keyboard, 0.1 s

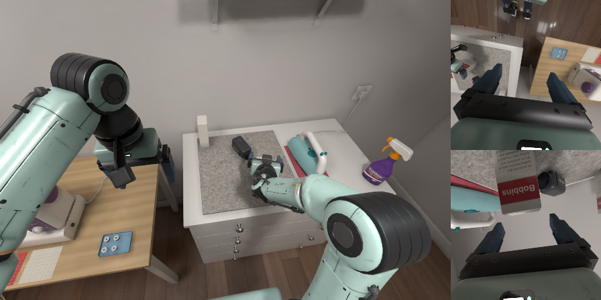R 156 587 468, 18 46 87, -98 1 20, 94. L -170 353 226, 0 100 0, -99 0 -15, 94. Camera 753, 0 76 65, 100 0 0

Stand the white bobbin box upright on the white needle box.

-
